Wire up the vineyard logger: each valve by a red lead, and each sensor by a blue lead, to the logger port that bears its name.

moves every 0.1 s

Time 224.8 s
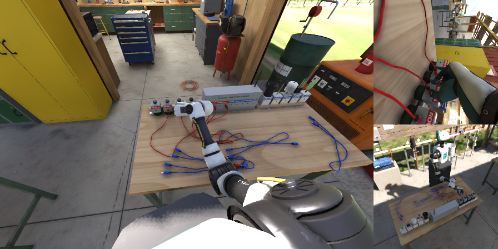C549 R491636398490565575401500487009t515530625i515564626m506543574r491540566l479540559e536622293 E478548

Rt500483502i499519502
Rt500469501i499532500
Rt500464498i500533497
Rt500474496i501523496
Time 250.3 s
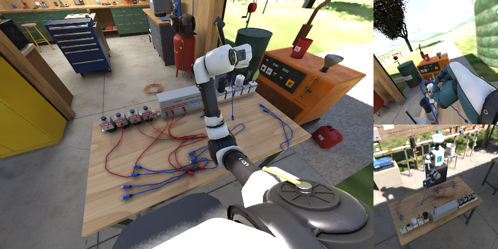C549 R553555399503550587596475511000t518539607i519552608m507545563r489543556l478541551e535605314 E478548

R543536496491513490500
R542538496490512489500
R541539496489511489500
R540541496488510489500
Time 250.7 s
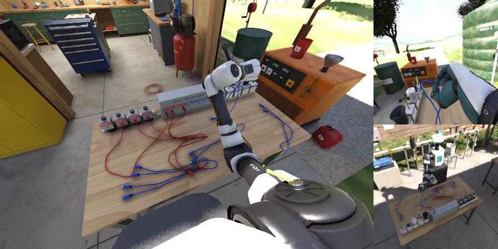C549 R570571398524559578592462501000t518539607i519552608m507545563r489543556l478541551e550611308 E478548

R538542496488510490500
R537543497487509490500
R537543497486509491500
R537543497485508492500
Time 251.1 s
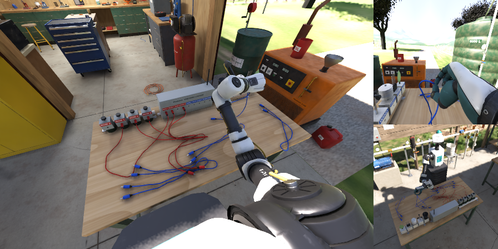C549 R585588396540567563586450498000t518539607i519552608m507545563r489543556l478541551e562613303 E478548

R537544496485508493500
R538544497485507494500
R538544497485507496500
R538544497485507498500
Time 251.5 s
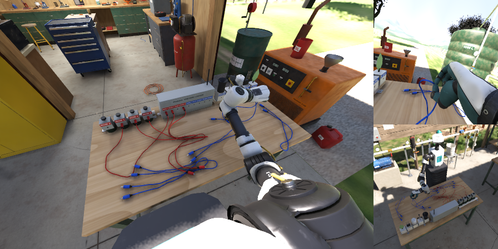C549 R601607395550574544583444501000t518539607i519552608m507545563r489543556l478541551e569613299 E478548

R537543497485507500500
R537543497485506502500
R538544497486506504500
R539544497488505507500
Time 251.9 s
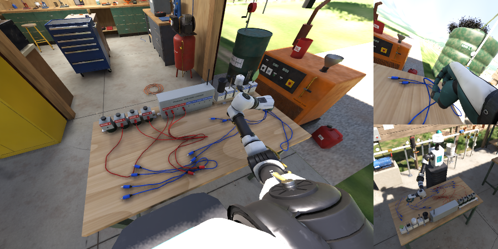C549 R616625394551582525584447504000t518539607i519552608m507545563r489543556l478541551e572610300 E478548

R538544497490504509500
R539544497493502510500
R540543496496500511500
R540540496501498512500
